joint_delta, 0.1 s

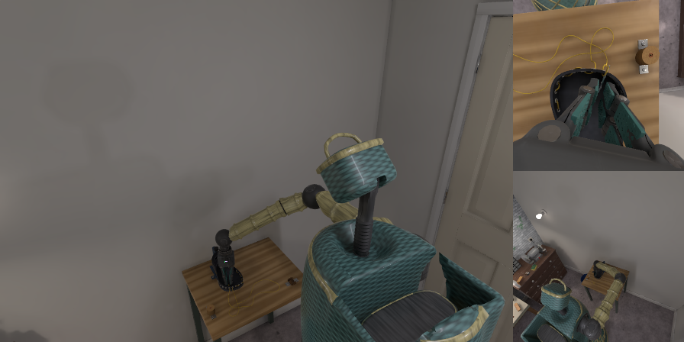R joints 86 3 66 76 104 65 89, 715 204 104, -16 6 -99, 35 94 0, 12. Torso joints 790. Camera -470 522 1313, 82 -35 -45, -42 -91 -5

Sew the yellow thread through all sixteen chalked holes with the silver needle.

R490510532483558537456500
